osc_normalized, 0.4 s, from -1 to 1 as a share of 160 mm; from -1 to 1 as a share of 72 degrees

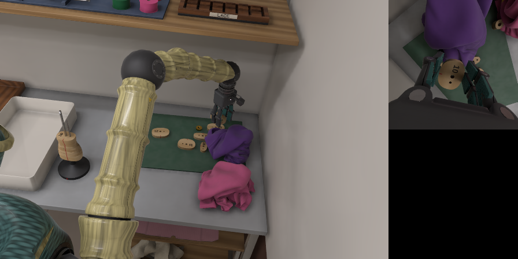R 896 -439 147, 1 -1 -100, -74 67 -1, 52. Base. Camera -204 -415 1058, 74 6 -67, 15 -99 8

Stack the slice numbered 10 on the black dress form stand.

[-0.314, 0.386, 0.263, 0.009, 0.002, 0.564, 0.21, 0.000, 0.000, 0.000]
